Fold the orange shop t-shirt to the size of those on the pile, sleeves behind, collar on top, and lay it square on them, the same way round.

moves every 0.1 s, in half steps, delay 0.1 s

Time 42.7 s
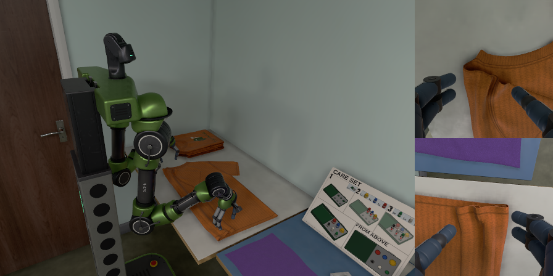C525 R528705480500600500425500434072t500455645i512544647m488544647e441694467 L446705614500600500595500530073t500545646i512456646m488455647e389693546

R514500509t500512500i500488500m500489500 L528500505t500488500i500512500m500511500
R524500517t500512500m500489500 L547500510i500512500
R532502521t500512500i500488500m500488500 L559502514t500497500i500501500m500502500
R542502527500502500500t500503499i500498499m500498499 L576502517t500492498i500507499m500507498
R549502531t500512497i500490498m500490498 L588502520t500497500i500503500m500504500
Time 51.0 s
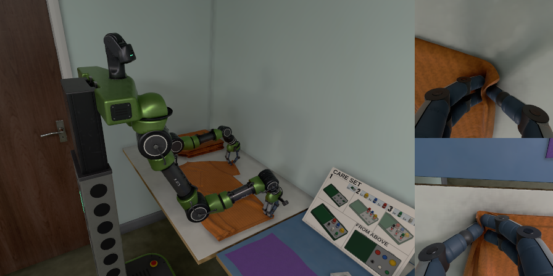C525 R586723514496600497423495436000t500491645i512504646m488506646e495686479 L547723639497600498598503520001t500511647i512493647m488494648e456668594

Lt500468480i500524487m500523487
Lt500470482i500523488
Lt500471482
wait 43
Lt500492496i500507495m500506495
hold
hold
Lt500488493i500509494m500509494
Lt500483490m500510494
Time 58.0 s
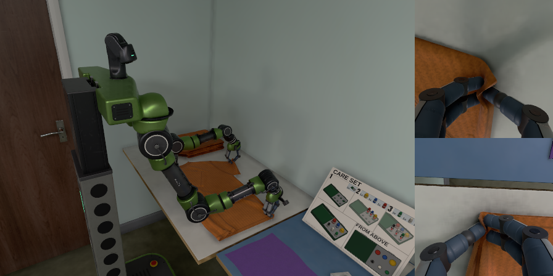C525 R587722515498600499423498436000t500494644i512508644m488509644e494686479 L548719639498600499598502520000t500506643i512492644m488491644e456668593

R506468501509500486500t500515492 L494418492506500488500
R506466501509500486500 L489414488507500490500
R502464499509500486500 L482414486507498490500
R498464497509500486500 L473416480506498491500
R493466493507500485500 L465420476506498491500
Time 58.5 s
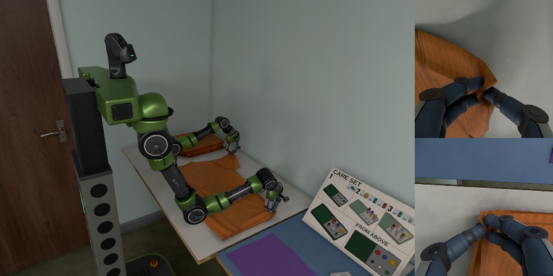C525 R589716515508600505424510436000t500494644i512508644m488509644e492688478 L547702637506600504598493520000t500506643i512492644m488491644e453671591

R487468489508500487500 L455424471506500491500
R482472488508500487500 L447430467506500491500
R479472488508500487500 L440434464506500491500
R476476488506500488500 L438440461504500492500
R476480488507500490500 L434450459504500492500
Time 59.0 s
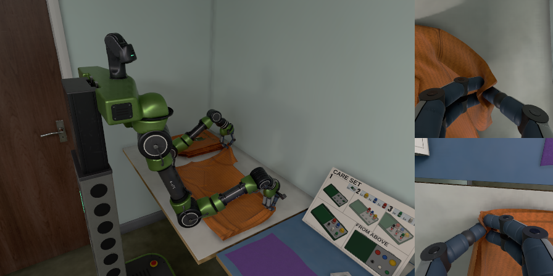C525 R587710513517598510425520437000t500494644i512508644m488509644e486690475 L539688631513599508597486520000t500506643i512492644m488492644e447677587

R475484486506500491500 L431458459503500493500
R474488484506500491500 L427466457504498495500
R473490483506500491500 L424472456504498495500
R473492483504500492500 L422478453504500495500
R474494484504500492500 L422484453502500496500
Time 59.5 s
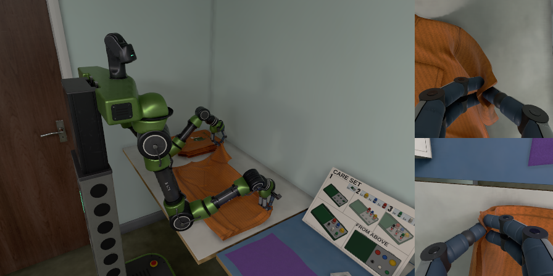C525 R581707510525596515427528438000t500494644i512508644m488509644e478692472 L523679622519598512596479520000t500506643i512492644m488492644e438684582

R474496484 L424492453500500497500
R475498486502500496500 L430498457500500497500
R479500488503500498500 L440500464
R483500490 L453502472
L470502482
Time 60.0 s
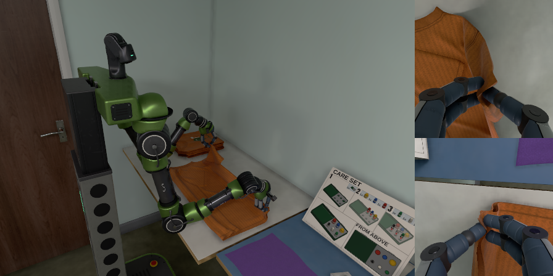C525 R577706508528595517428532439000t500494644i512508644m488509644e471694470 L510678614521597513595477520000t500506643i512492644m488492644e427689576

L484502492
hold
hold
hold
R497498500
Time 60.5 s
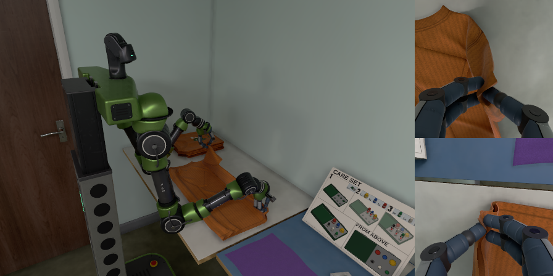C525 R576707507528594518428533439000t500494644i512508644m488509644e470694470 L506678611521597513595477520000t500506643i512492644m488492644e424691574

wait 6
R496502498500500497500 L492506496502500499500
R496504498 L484516492
R492508496502500496500 L474528484
R491512494502500496500 L466536480
R489516495502500496500 L462542478500500497500
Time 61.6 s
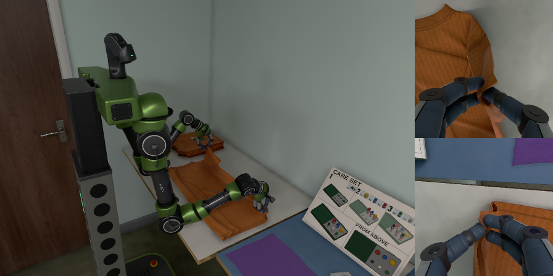C525 R575708507529594518428534439000t500494644i512508644m488509644e469694470 L503681610521597513595476519000t500506643i512492644m488492644e421692572

R489516495502500496500 L460548475
R489518495 L460552475
R490518493 L458554476
R490518493500500497500 L458556476
R491518494 L459556478
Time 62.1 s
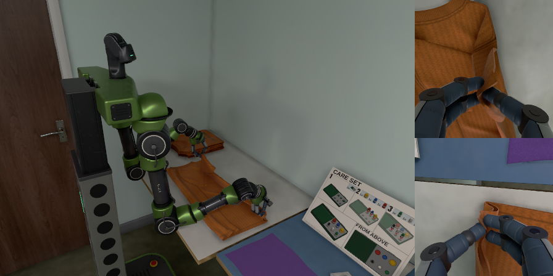C525 R574712505531593519429536440000t500494644i512508644m488509644e464695469 L495692605522597513595475519000t500506643i512492644m488492644e406695565

R489518495 L461556476
R488518494 L462556478
R490518493 L462556478500500503500
R490516493 L462558478
R491518494 L464558477498500504500
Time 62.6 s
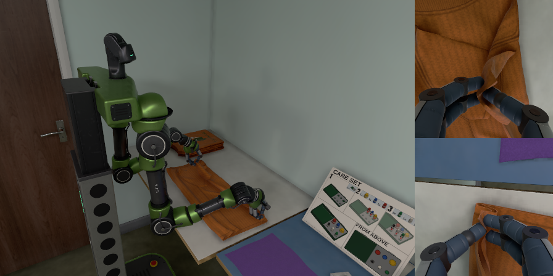C525 R572715504532593519429537440000t500494644i512508644m488509644e460695468 L488703601522597513595476519000t500506643i512492644m488492644e391695558

R489518495500500503500 L464558477
R491518494498500504500 L468556479497500502500
R492514496498500504500 L469552481498500504500
R493512497498500504500 L475544486498500504500
R493510497 L479534488
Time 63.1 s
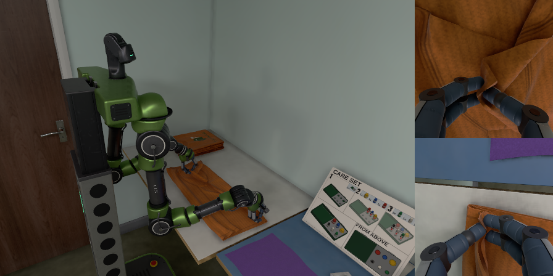C525 R570719503530594518428535439000t500494644i512508644m488509644e459695468 L481716596519597512596479520000t500506643i512492644m488492644e380693552

L487520492498500501500
R496502498498500501500 L492510496
hold
hold
hold
hold
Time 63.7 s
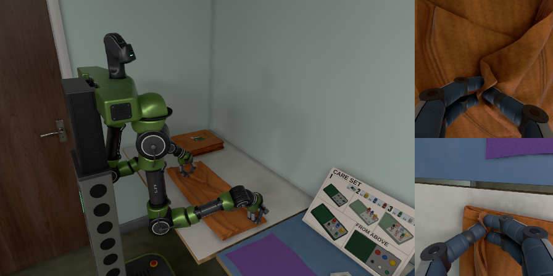C525 R570721503529594518428533439000t500494644i512508644m488509644e458695468 L479719595518598511596480520000t500506643i512492644m488492644e376692551

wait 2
R498498497498500501500 L493498497
R495498496498500504500 L488500494500500503500
R492500496496500505500 L480500490498500504500
R491500494496500508500 L476500488498502504500
R488500494494500509500 L472500485498502504500
R490500493494500509500 L472500485498502504500
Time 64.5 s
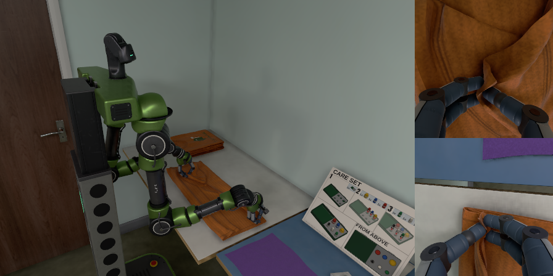C525 R569721503527595516427531439000t500494644i512508644m488509644e459695468 L477720594517598510596482520000t500506643i512492644m488492644e375691550

R490500493494500509500 L476502488498502504500
R491500494 L480500490498502504500
R492500496498500504500
hold
L496500498
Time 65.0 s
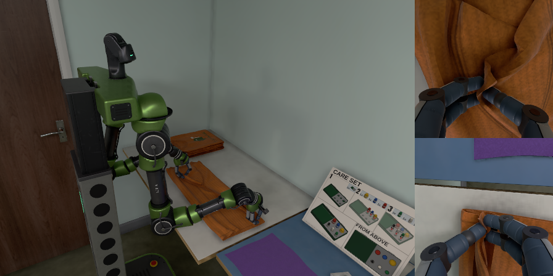C525 R567721501521597513426524438000t500494644i512508644m488509644e461695468 L472720591514599509597485519000t500506643i512492644m488492644e371690549

hold
L497500500
hold
R500496500 L501494502
R504488502498500501500 L515466511500502500500
R506480505 L532434521
R510474507500500503500 L547414528
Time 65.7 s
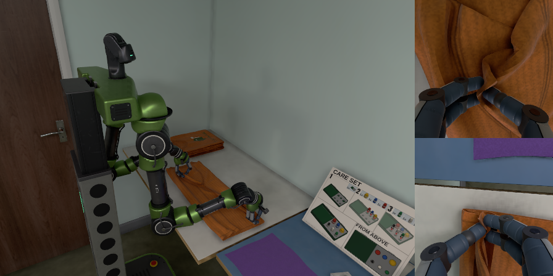C525 R567720501520597512425523438000t500494644i512508644m488509644e461695468 L473717592514599508597485518000t500506643i512492644m488492644e373691549

R513472508498500504500 L553410533500502500500
R514474509 L557416535
R514474509498500504500 L560422538
R514478509498500504500 L564428540
R517480510496500505500 L568432542500500503500
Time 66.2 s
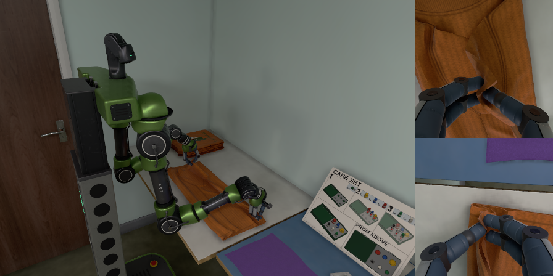C525 R570715503518598511425521437000t500495644i512508644m488509644e467694469 L485700599514599508597485517000t500506643i512492644m488492644e393695559

R518482512496500505500 L574436545498500504500
R519482513496500505500 L577442548496500505500
R519486513496500508500 L577452548496500505500
R522490514496500508500 L573466546496500505500
R523496515494500509500 L572482545496500505500
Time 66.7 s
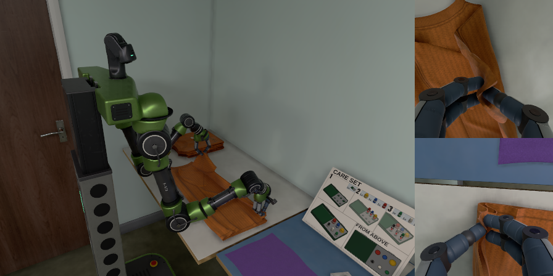C525 R574712506513599508424515437000t500495644i512508644m488509644e475693471 L501688609510599506598489517000t500506643i512492644m488492644e418692571

R526500516494500509500 L569498544496500505500
R527504517494500509500 L566510541497500507500
R527508517494500509500 L561518537497500507500
R524510517494500509500 L553522533
R522512514494500509500 L544524527498500501500
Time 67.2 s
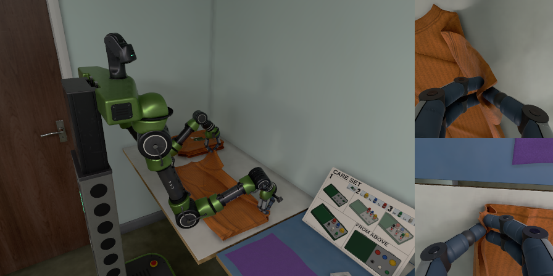C525 R580713509506600504423507436000t500495643i512508644m488509644e484691475 L515689618505600503598495518000t500506643i512492644m488492644e433687580

R518512512496500508500 L536526523498500501500
R515512511496500505500 L531528519498500501500
R511512509496500505500 L524528517
R510512507 L519528513
R505510504498500504500 L511520509500500500500
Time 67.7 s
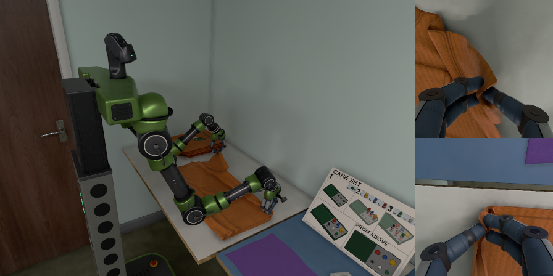C525 R584716512501600500423501436000t500495643i512508644m488509644e491688477 L523695622503600502598496518000t500506643i512492644m488492644e438684582

R504504502 L506514505
hold
R500498500
hold
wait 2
R500500500 L507502503
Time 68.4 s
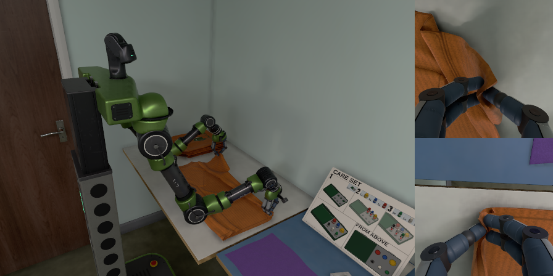C525 R585717512500600500423500436000t500495643i512508644m488509644e492687478 L524698623503600502598496518000t500506643i512492644m488492644e438684583

R502500503 L517508510
R506502505 L530516518498500501500
R510504507498500501500 L540522525
R512504506 L548526529
R513502508498500501500 L551528533
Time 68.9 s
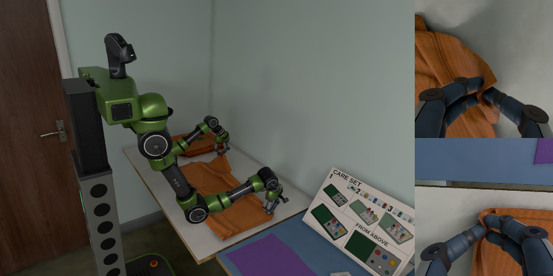C525 R586718513499600499423499436000t500495643i512508644m488509644e493687478 L530701626503600501598497518000t500506643i512492644m488492644e441682584

R513502508 L552528531500500503500
R513502508498500501500 L552528531
R511504509 L552526531
R511504509500500503500 L551528530500500500500
R513504508 L549526531
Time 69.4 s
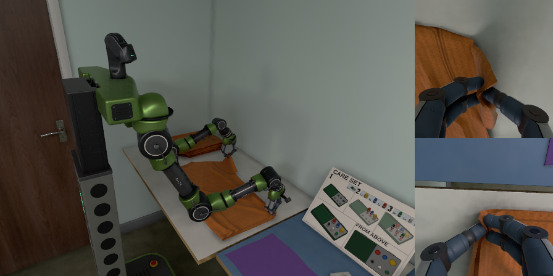C525 R589719515498600498423497436000t500495643i512508644m488509644e496685479 L541707633501600501598499518000t500506643i512492644m488492644e449675589

R513502508 L548526529
R510502507 L542522527500500500500
R506502505498500501500 L531516519
R504500502 L518508512
hold
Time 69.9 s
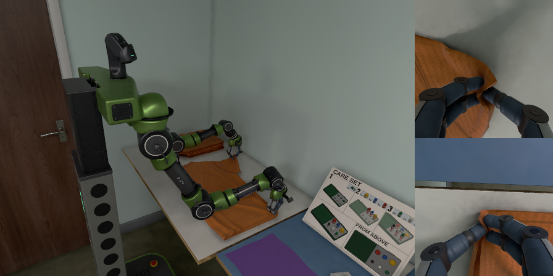C525 R592720516497600498423496436000t500495643i512508644m488509644e499684481 L550712638500600500598500518000t500506643i512492644m488491644e457667594

L501500502
hold
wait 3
R496492498502500496500 L486478495500500497500
R494488495504500495500 L475458489502500496500
R490484493504500492500 L463444482504500495500
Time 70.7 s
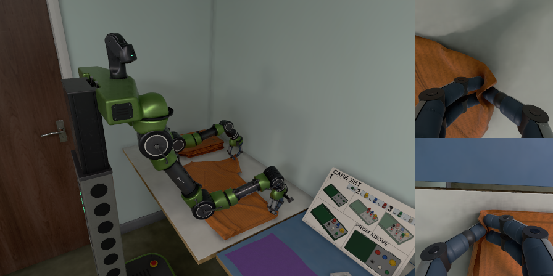C525 R592720516497600498423496436000t500495643i512508644m488509644e500683481 L551712639501600501598499518000t500506643i512492644m488491644e458666594

R487484492506500491500 L456442477504500495500
R485486493506500491500 L454446474504500495500
R487486492507500490500 L452452471503500493500
R486488491506500488500 L449458470503500493500
R483490490506500488500 L444462467504500495500
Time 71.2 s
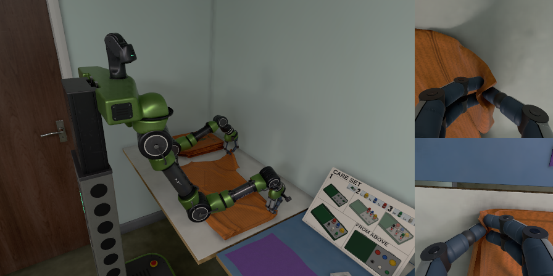C525 R590717515503600502423504436000t500495643i512508644m488509644e495686479 L543701635505600503598494518000t500506643i512492644m488491644e451674590

R480490490506500488500 L439464463504500495500
R479490488508500487500 L435466461505500494500
R478490486508500487500 L431470459504500492500
R477492485508500487500 L427476457504500492500
R478496486509500489500 L426484455504500492500
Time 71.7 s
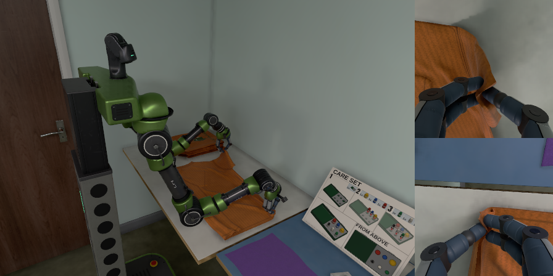C525 R587715513512599507424514437000t500495643i512508644m488509644e487689476 L531694627510599507598489517000t500506643i512492644m488492644e441682584

R479498488508500487500 L427494457504500492500
R479502488508500487500 L426508455504500492500
R479504488508500487500 L426518455505500494500
R479508488508500487500 L424530453505500494500
R479508488508500487500 L426536455504500492500
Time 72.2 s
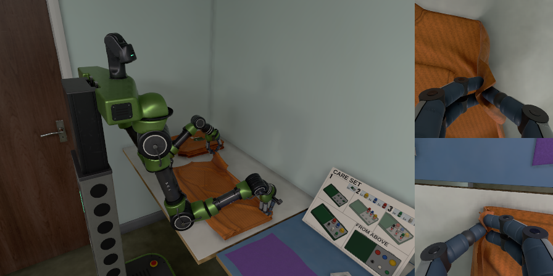C525 R583715510521597513426524438000t500495644i512508644m488509644e478692472 L516693618516598510597482517000t500506643i512492644m488492644e426690576

R480510490508500487500 L428542458503500493500
R483510490506500488500 L432544460503500493500
R486510491506500491500 L439546463504500495500
R486510491506500491500 L443548465505500494500
R487510492 L447552467505500494500
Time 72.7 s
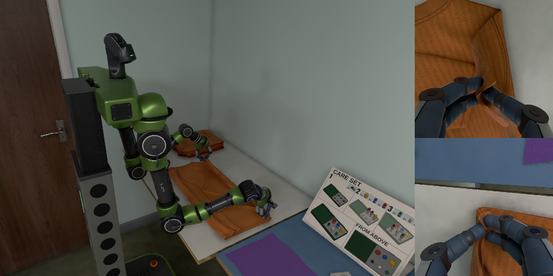C525 R580717508529594517428533439000t500495644i512508644m488509644e469694470 L503701610521597513596477516000t500506643i512492644m488492644e406695565

R488510494505500494500 L448556469503500493500
R489510495504500495500 L449560470503500493500
R489510495504500495500 L454558474504500495500
R492506496 L469542481
L483522490
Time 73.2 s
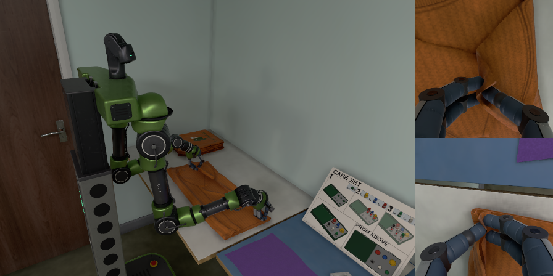C525 R578719507533592520430539440000t500495644i512508644m488509644e464695469 L492712604525596515595472516000t500506643i512492644m488492644e387694556

R499502498
L497502500
hold
hold
R497498500
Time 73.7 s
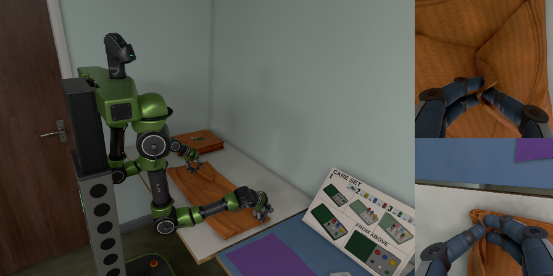C525 R577720507534592521430540441000t500495644i512508644m488509644e463695468 L489716602526595516595472515000t500506643i512492644m488492644e384694554

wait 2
R495500496 L494502499
R491500494 L490506497
R484500492 L484508494
R483500490 L481510494
R483500490 L479508495
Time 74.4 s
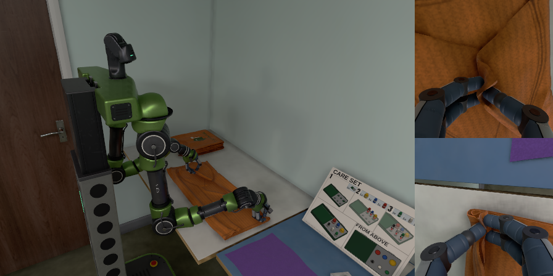C525 R576720506534592521430540441000t500495644i512508644m488508644e462695468 L488717601526595516595472515000t500506643i512492644m488492644e382693553

R486502491 L482508496
R488502494
hold
L497500500
hold
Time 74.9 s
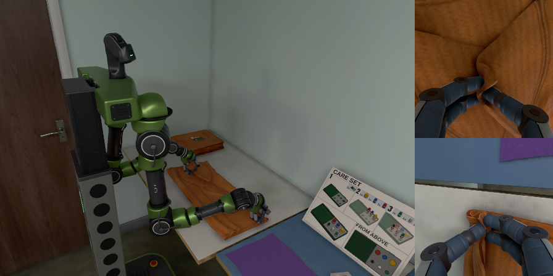C525 R573721505534592521430540441000t500495644i512508644m488508644e459695468 L485719601526595516595472515000t500506643i512492644m488492644e379692552

hold
Rt500483502i500513503m500512503 L497498500t500518503i500486503m500486503
R497496500t500470502i500525503m500524503 L496496498t500530502i500474503m500475503
R496494498498500501500t500460500i500535501m500535501 Lt500540501i500465502m500465502
R496492498497500502500t500475500i500523500m500523500 L496494498498500501500t500524500i500478501m500478501
R496494498496500505500t500493500i500511500m500512500 L496494498497500502500t500506500i500492500m500492500
R495496496496500508500t500503501m500505501 L496492498496500505500i500502500m500502500
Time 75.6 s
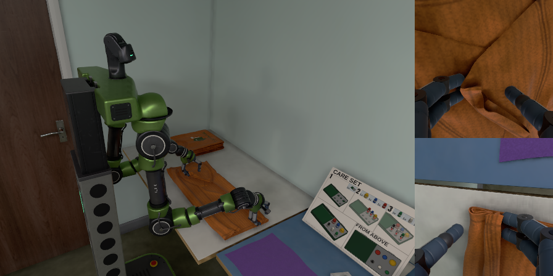C525 R573720504534592521430539441049t500464645i512531646m488530646e459695468 L485719601526595516595472515052t500536645i512467647m488467647e379692551

R495496496496500508500t500505501 L496492498t500495501
R492494496496500508500t500503500 L496492498498500504500t500497500
R489492495496500505500i500499500m500501500 L495492496498500504500
R488488494495500506500i500498500 L492490496496500505500i500501500
R488486494495500506500i500497500m500498500 L492488496
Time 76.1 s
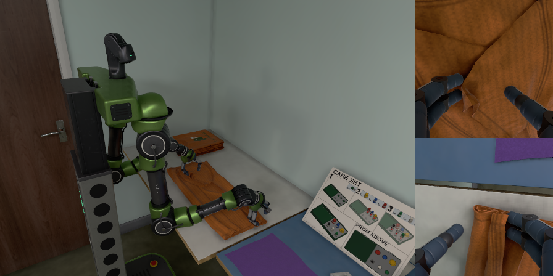C525 R572719504529594518428533439056t500464646i512537647m488537647e461695468 L484717600523596514595475516054t500536646i512465647m488465647e381693552

R487484492496500508500m500497500 L492486496496500505500
R486480491497500507500 L492480496
R485474489497500507500 L491474494496500505500
R482464488495500506500 L491466494
R479456488495500506500 L491460494498500504500
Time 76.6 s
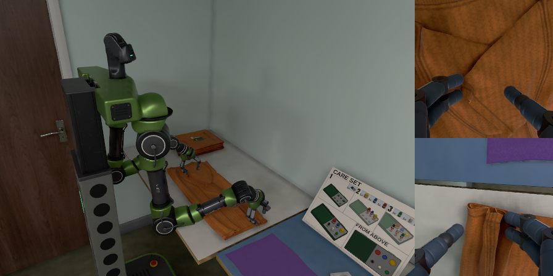C525 R569716502524596515426528439053t500465645i512535647m488535647e462695468 L483714599520597512596479516053t500535645i512465647m488465647e383693553

R479450488495500506500 L492456496498500504500
R479448488496500508500 L496454498496500505500
R480448490496500508500 L500456500496500505500
R483452490497500507500 L502460503496500505500
R488466494 L502472503
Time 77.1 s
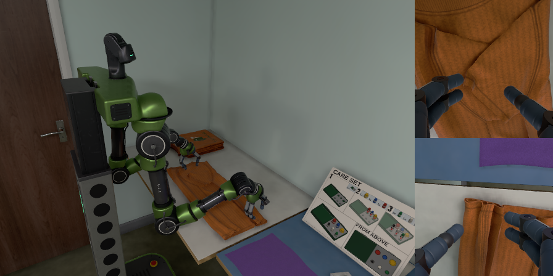C525 R566707500520597512425523438053t500465645i512535647m488535647e465695469 L482706599517598510597481517053t500535645i512465647m488465647e388694555

hold
R496492498498500501500
hold
hold
hold
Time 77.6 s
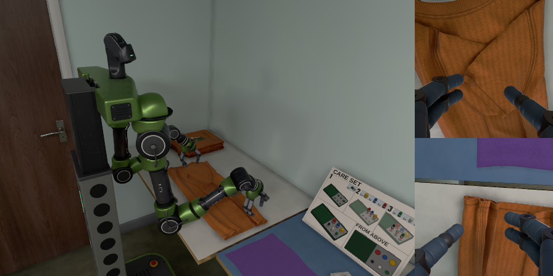C525 R564702499517598511425520437053t500465645i512535647m488535647e467694469 L482702599515598509597484517053t500535645i512465647m488465647e391695557

R493500497500496500500t500505500i500495500m500495500 L509500489501504502500t500495500i500505500m500505500
R488502494498494501500 L521502478501508502500
R479504488498488501500t500505500i500495500m500495500 L535502463501512504500t500495500i500505500m500506500
R474506484498486501500 L544504451501516504500t500496499i500503499m500504499
R469508481497482502500t500510498i500492499m500492499 L556504437499520506500t500490498i500508498m500508498
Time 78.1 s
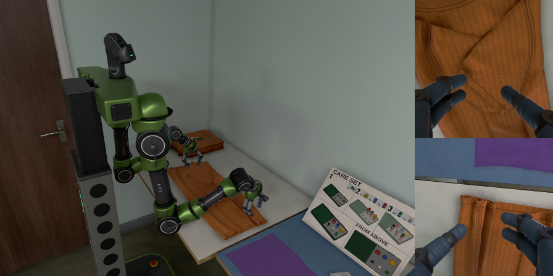C525 R562702498517598510427519434044t500469645i512530647m488530647e467694469 L486702595514599509598485512044t500531645i512470647m488470647e393695559

R465508479495478504500t500503499i500497499m500498499 L565504429499522506500t500499500i500501500m500501500
R462508478496476505500t500499500i500499500m500499500 L573504423500524507500
R462508475496476505500i500502500 L574506422500524507500
R461510476497476502500m500502501 L575506419500524507500i500499500
R461510476497476502500 L573506420499524506500
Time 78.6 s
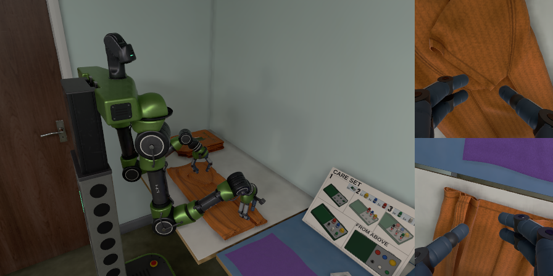C525 R555704494513599510437516424039t500472645i512527646m488527646e463695468 L499703582510599507599490498039t500528645i512472647m488472647e404695562

R459508478495476504500i500501500 L573504420499524506500
R461508476496476505500 L573504420499524506500
R461508476496476505500 L575504419499524506500
R461510476495476504500 L575506419497524507500
R461508476495476504500 L573506420497524507500
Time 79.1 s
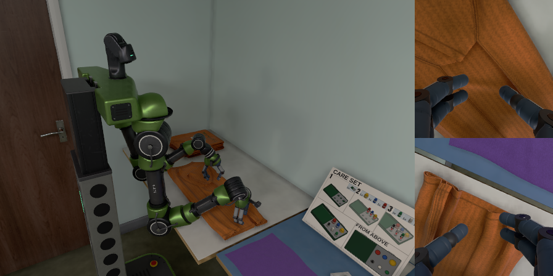C525 R547707488508599509452512413041t500470645i512528646m488529647e458695467 L516705563506600506598496479040t500529645i512472646m488472647e419693562

R461510476495478504500 L573504420499524506500
R461510476496478505500 L573504420499524506500
R459508478496476505500 L573504420499524506500
R461508476495476504500 L574504422499524506500
R460508479497476502500 L574504422500524507500
